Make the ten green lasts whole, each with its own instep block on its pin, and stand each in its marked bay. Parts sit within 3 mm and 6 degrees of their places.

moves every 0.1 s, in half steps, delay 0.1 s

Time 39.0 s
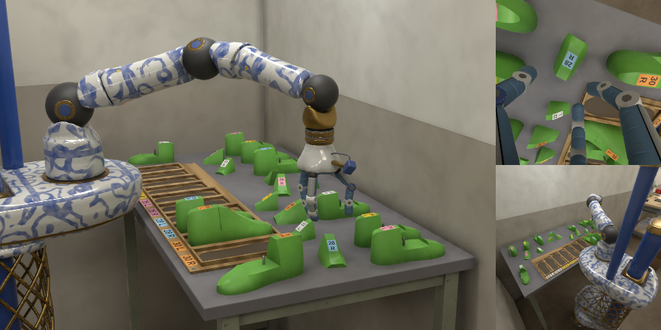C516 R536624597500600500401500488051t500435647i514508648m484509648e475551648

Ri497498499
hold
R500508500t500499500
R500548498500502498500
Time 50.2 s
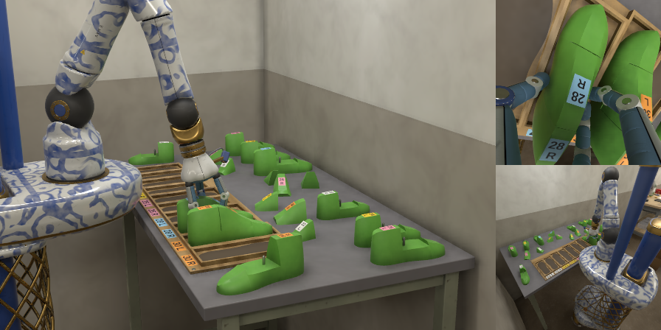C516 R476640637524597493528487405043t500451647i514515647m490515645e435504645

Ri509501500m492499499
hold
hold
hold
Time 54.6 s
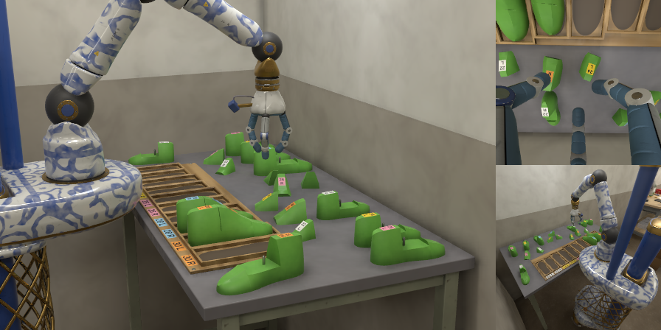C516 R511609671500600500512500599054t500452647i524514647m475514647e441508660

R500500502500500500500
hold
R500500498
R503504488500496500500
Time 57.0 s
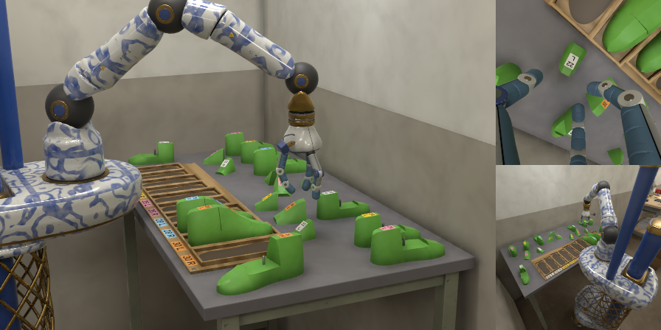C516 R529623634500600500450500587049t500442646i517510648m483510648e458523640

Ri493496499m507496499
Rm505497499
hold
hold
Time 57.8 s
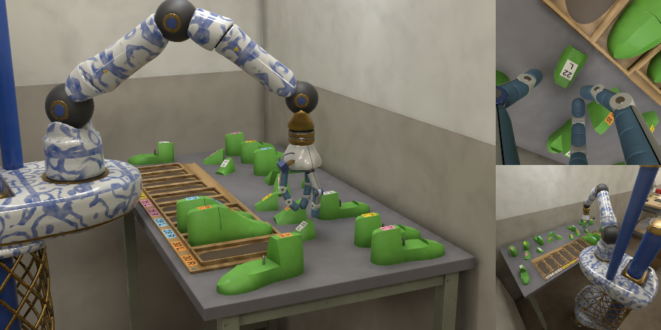C516 R529636633499600499450500587038t500442646i510506647m490506647e461528640

R498554498
R500534498
R500516498
hold
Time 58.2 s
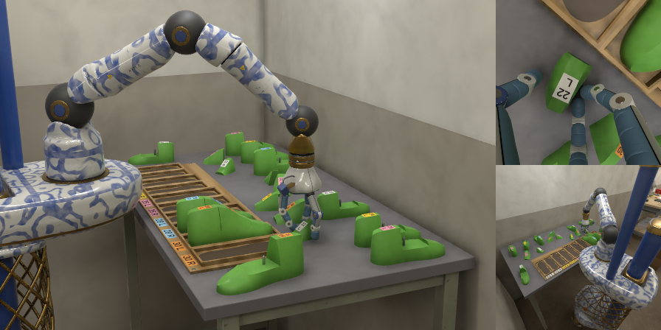C516 R529647633499600499450501587038t500442646i510506647m490506647e466535639

hold
hold
Rt500514500
R500500500t500511502
Rt500507503
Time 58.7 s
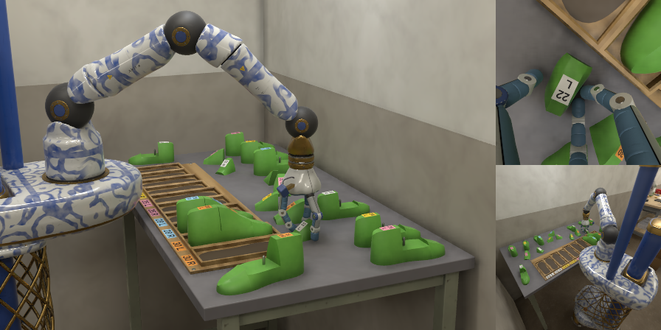C516 R529647633499600499450501587034t500449647i510506647m490506647e466535639

Rt500513499
Rt500516498
Rt500518496
Rt500518496i500497499m500498500
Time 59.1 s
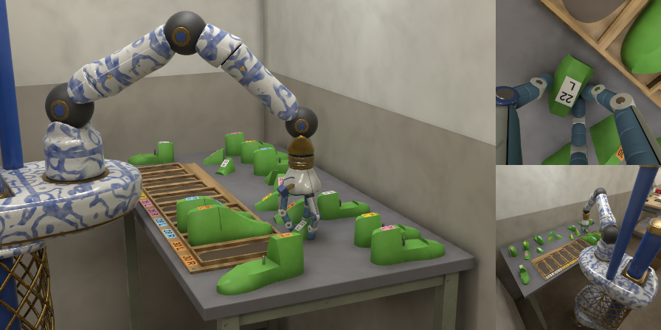C516 R529647633500600499450501587029t500459648i510508647m490508647e466535639

Rt500518495i501494498m500494499
Rt500517495i501492498m500491498
Ri499490497m502490497
Ri497489496m503489496
hold
R500496502
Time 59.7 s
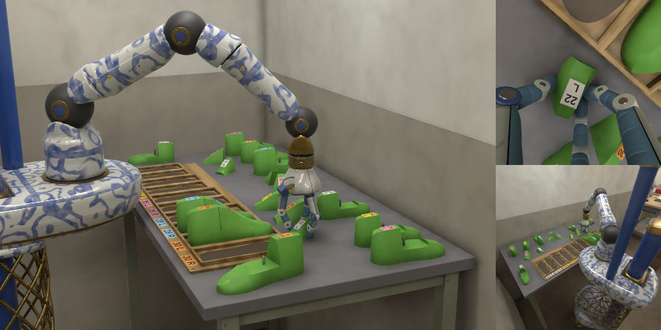C516 R529647633500600499450501587029t500462647i510510647m490510647e466535639

R493472511500502500500
R483442526
R466410553500504500500
R454396575500504500500
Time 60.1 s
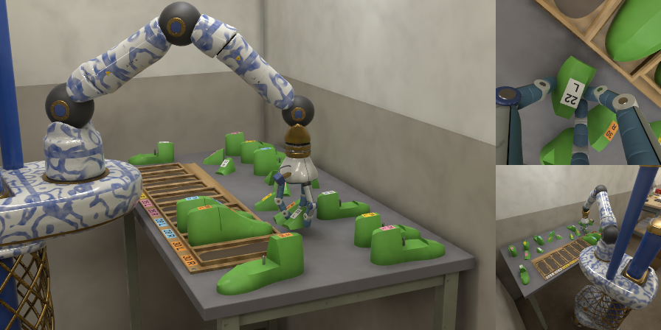C516 R525636639500600499452501588028t500462647i510510647m491510647e460526642

R442412590502504500500
R437438600502506502500
R435468604502506502500
R433490603502506502500
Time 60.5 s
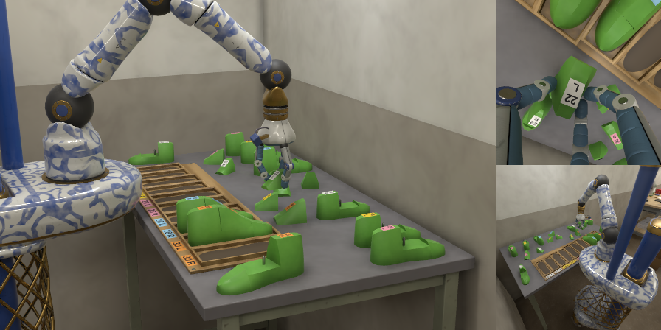C516 R512622660501600500455500590028t500462647i510510647m491510647e447512652

R433498603502506502500
R435500604502506502500
R435500604502506502500
R433500601502506502500
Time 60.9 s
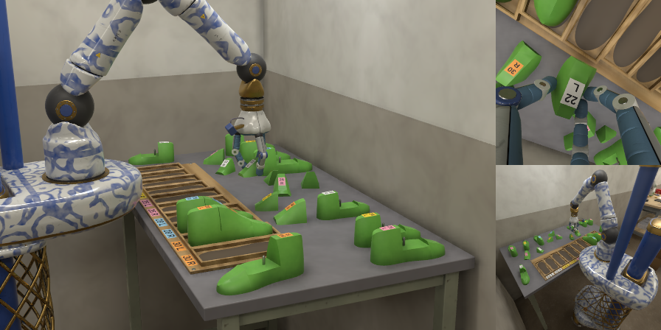C516 R498622682500600501460500592028t500462647i510510647m491510647e440507661

R433498601502506502500
R435498602502506502500
R435500602502506500500
R433500601502506500500
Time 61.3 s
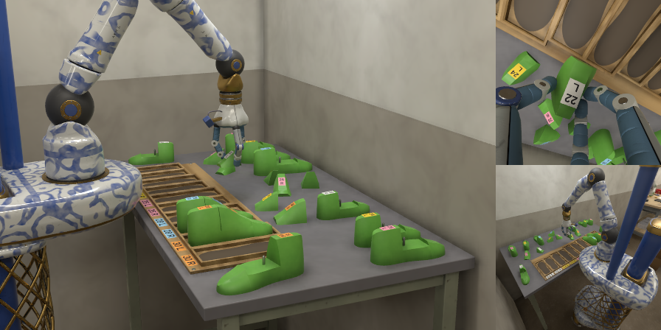C516 R485622701500600501464499593028t500462647i510510647m491510647e436506667

R433498603502506500500
R433500603502506502500
R435500602502506502500
R435500602502506500500
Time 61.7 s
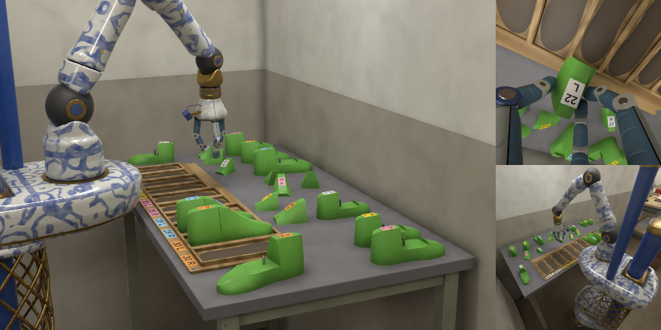C516 R469622726500600502469498595028t500462647i510510647m491510647e430506679

R433500601502506500500
R433500601502506500500e478514554
R435500600504506500500e476516554
R433500599504506500500
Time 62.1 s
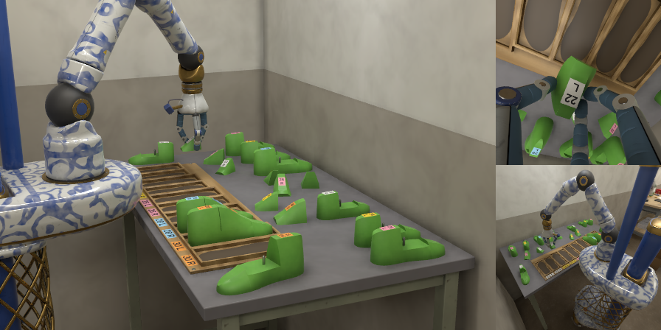C516 R456623745500600503473497596028t500462647i510510647m491510647e427508688

R433500601502506500500
R435500602502506500500
R435500600502506500500
R435500600502506500500
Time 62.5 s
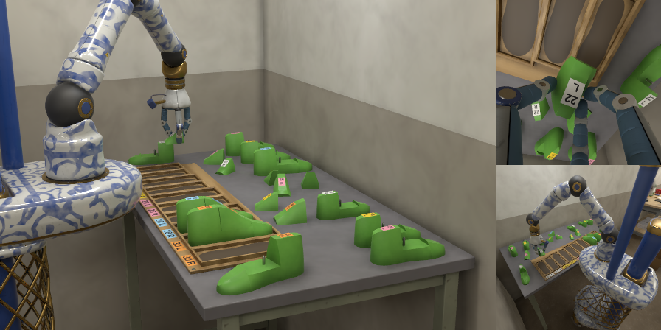C516 R440623770500600504478496597028t500462647i510510647m491510647e421515704

R433502601504506500500
R433506599504506500500
R440516592502506500500
R447526583502504500500
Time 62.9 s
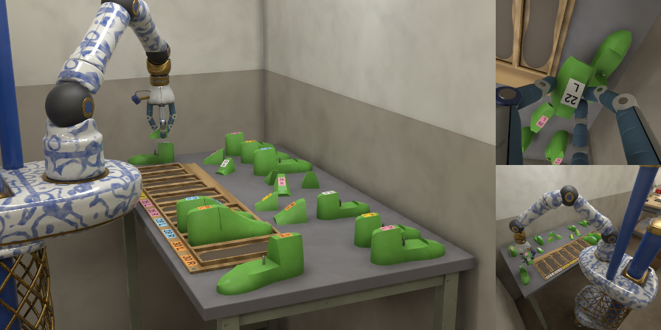C516 R426624791500600504482496598028t500462647i510510647m491510647e415526717

R461530560
R476524536504502500500
R490512515
hold
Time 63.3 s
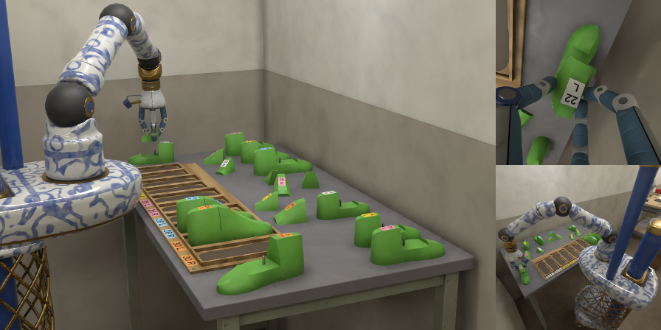C516 R420629801500600505484495599028t500462647i510510647m491510647e412535724

hold
hold
hold
R496512496502500502500
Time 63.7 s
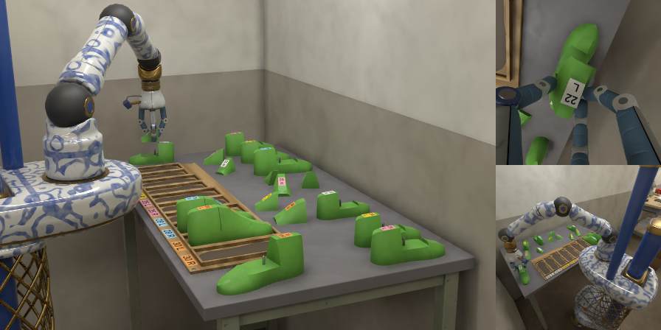C516 R420629801500600506484494598028t500462647i510510647m491510647e412534723

R491522491
R495526493502498502500
R500522498
R502514498
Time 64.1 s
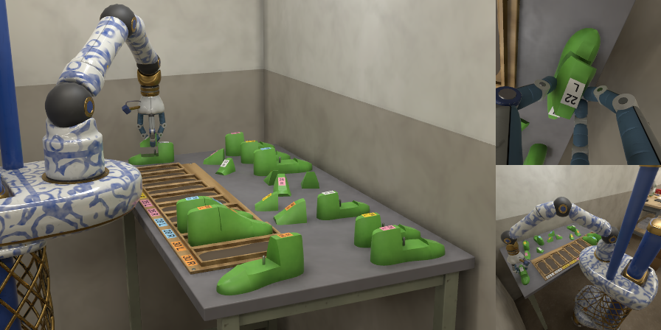C516 R419634800498600507483493598028t500462647i510510647m491510647e413535724

hold
hold
hold
R502502500
R502508500498502500500
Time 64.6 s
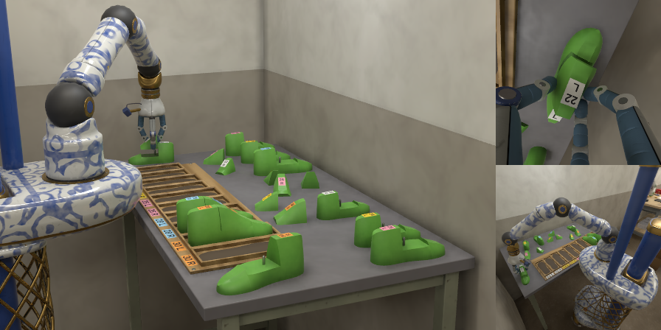C516 R419635800498600507483493598028t500462647i510510647m491510647e413536724

R502514500
R500518500
R500518500
R500518500
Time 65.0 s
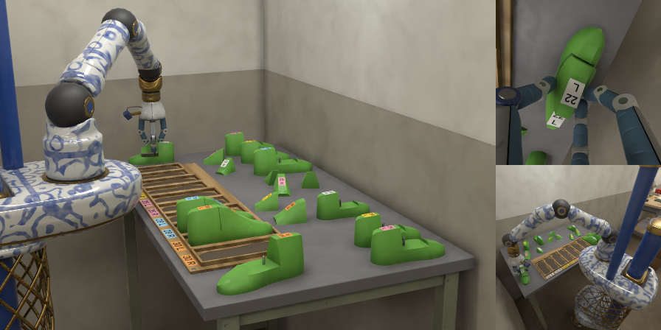C516 R420639800498600506484494598028t500462647i510510647m491510647e413538725

R500516500
R500512500
R500506498
hold
